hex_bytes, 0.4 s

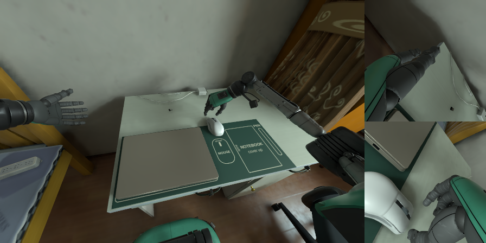R 170 426 455, -8 98 18, -98 -5 -19, 30, tips 20 15 125, 15 76 125, 7 44 74, -10 40 67, -21 39 60. L -317 279 330, 76 25 60, 59 -65 -48, 34, tips 69 -88 87, 32 -133 108, 6 -141 114, -21 -133 109, -46 -112 94. Base. Head -13 36. Camera 1220, 3 74 68, 100 -5 0

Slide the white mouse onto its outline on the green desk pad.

8548067A385682BB865B57C97738047FF8C3801800800800800800800800800800800800800800800800A59800800800800800800800800800800800800800800800800800800800800
